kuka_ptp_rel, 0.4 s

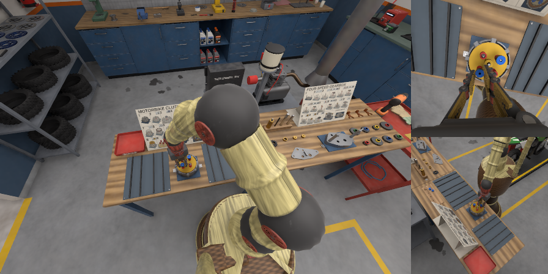R joints -32 5 39 105 0 31 -163, 420 242 123, 0 0 -100, 25 -97 0, 21. Torso joints 321. Base. Camera 46 181 925, 55 -11 -83, -20 -98 0

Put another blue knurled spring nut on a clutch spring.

PTP_REL {A1 -0.05, A2 0.06, A3 -0.04, A4 0.09, A5 -0.25, A6 -0.17, A7 44.68}
GRIP(12.4)
